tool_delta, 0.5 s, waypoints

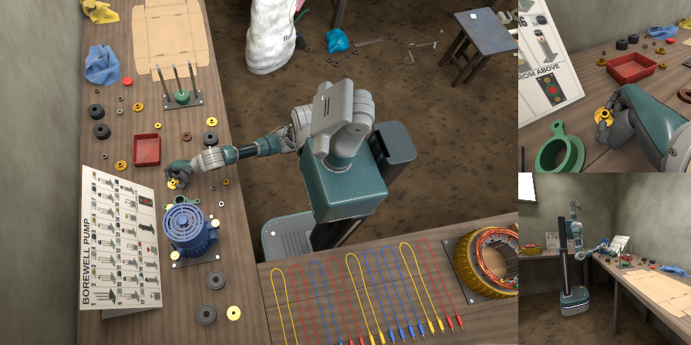R -291 1231 534, -38 80 -47, -77 1 64, 11, tips 18 28 107, 18 65 107, 6 43 75, -10 40 66, -21 39 60. Base. Camera 2036, 2 90 43, 100 -3 0

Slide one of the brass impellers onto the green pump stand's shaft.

R501501500500500500492t500505500i501493501m500500500r501500500l500500500
